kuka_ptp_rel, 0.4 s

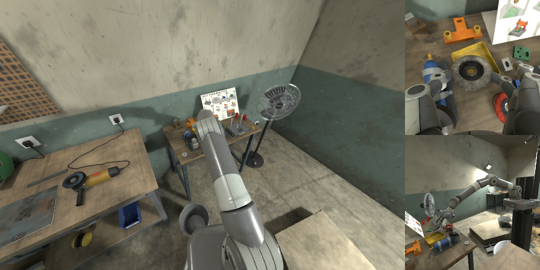R joints -11 64 -20 61 31 26 58, 940 15 130, 60 1 -80, 4 -100 2, 85, tips 0 -58 176, 30 95 176, 0 50 178, -30 94 176. Torso joints 820. Base. Head -8 43. Camera 23 145 875, 73 -11 -68, -15 -99 0

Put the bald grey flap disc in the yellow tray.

PTP_REL {A1 0.00, A2 12.93, A3 -11.88, A4 -22.44, A5 -6.92, A6 16.53, A7 12.98}
GRIP(70.0)
